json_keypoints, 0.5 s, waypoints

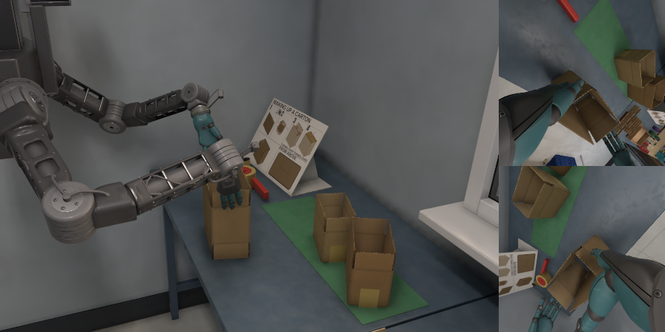R 541 -282 1098, 13 99 -9, 18 -11 -98, 96, tips -1 -12 121, 27 144 97, 4 153 102, -17 145 98. L 560 -97 1096, -11 -99 -9, -20 -6 98, 29, tips 55 -104 75, 26 -143 97, 4 -153 102, -17 -145 97. Base. Camera 197 -1432 1652, 31 86 -41, 94 -33 1
{"right": {"points": [524.9, -400.1, 1108.8, 530.7, -275.3, 1155.2, 551.2, -288.0, 1041.7], "thumb": [-0.9, -12.0, 120.5], "index": [26.7, 143.8, 96.7], "middle": [3.9, 153.2, 102.0], "ring": [-17.4, 145.1, 97.6]}, "left": {"points": [572.8, 21.8, 1106.8, 554.8, -98.6, 1120.6, 564.7, -95.5, 1072.3], "thumb": [55.2, -103.9, 74.7], "index": [26.3, -143.3, 96.9], "middle": [4.0, -153.3, 102.2], "ring": [-17.4, -145.0, 97.3]}, "base": [0.0, 0.0, 0.000]}

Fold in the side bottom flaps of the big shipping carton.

{"right": {"points": [520.4, -369.2, 1118.6, 518.4, -248.9, 1175.8, 549.7, -251.2, 1064.1], "thumb": [-0.1, -12.2, 120.2], "index": [26.7, 143.6, 95.8], "middle": [4.9, 153.3, 102.7], "ring": [-17.5, 145.1, 97.6]}, "left": {"points": [560.6, -5.8, 1116.7, 538.4, -123.6, 1141.9, 551.9, -126.0, 1094.4], "thumb": [55.4, -104.3, 75.0], "index": [26.2, -143.3, 96.9], "middle": [4.7, -152.8, 102.9], "ring": [-17.3, -144.4, 97.8]}}
